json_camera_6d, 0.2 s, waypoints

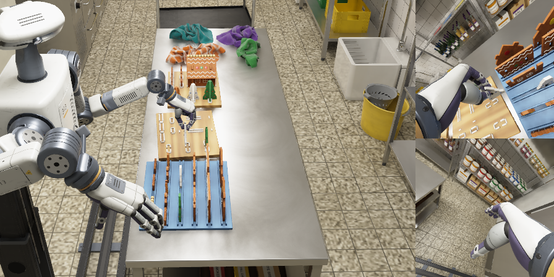R -160 174 1049, -1 81 59, 100 0 1, 96, tips 15 -12 123, 21 106 124, 4 106 125, -13 107 122, -28 104 102. L -87 -48 2033, 0 81 58, -100 3 -4, 2, tips 15 -38 125, 23 -55 126, 6 -54 126, -10 -42 56, -22 -41 51. Base. Camera 2189, 1 -81 -59
{"right": {"position": [-0.160, 0.174, 1.049], "rotation": [-0.011, -0.589, 0.808, 1.000, 0.000, 0.014], "gripper": 0.096, "thumb": [0.015, -0.012, 0.123], "index": [0.021, 0.106, 0.124], "middle": [0.004, 0.106, 0.125], "ring": [-0.013, 0.107, 0.122], "little": [-0.028, 0.104, 0.102]}, "left": {"position": [-0.087, -0.048, 2.033], "rotation": [0.051, 0.583, -0.811, -0.999, 0.030, -0.041], "gripper": 0.002, "thumb": [0.015, -0.038, 0.125], "index": [0.023, -0.055, 0.126], "middle": [0.006, -0.054, 0.126], "ring": [-0.010, -0.042, 0.056], "little": [-0.022, -0.041, 0.051]}, "base": [0.000, 0.000, 0.000]}

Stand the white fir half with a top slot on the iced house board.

{"right": {"position": [-0.160, 0.174, 1.049], "rotation": [-0.011, -0.589, 0.808, 1.000, 0.000, 0.014], "gripper": 0.096, "thumb": [0.015, -0.012, 0.123], "index": [0.021, 0.106, 0.124], "middle": [0.004, 0.106, 0.125], "ring": [-0.013, 0.107, 0.122], "little": [-0.028, 0.104, 0.102]}, "left": {"position": [-0.085, -0.051, 2.087], "rotation": [0.058, 0.585, -0.809, -0.998, 0.039, -0.043], "gripper": 0.000, "thumb": [0.015, -0.050, 0.121], "index": [0.023, -0.050, 0.124], "middle": [0.005, -0.047, 0.123], "ring": [-0.011, -0.042, 0.057], "little": [-0.021, -0.041, 0.052]}, "base": [0.000, 0.000, 0.000]}
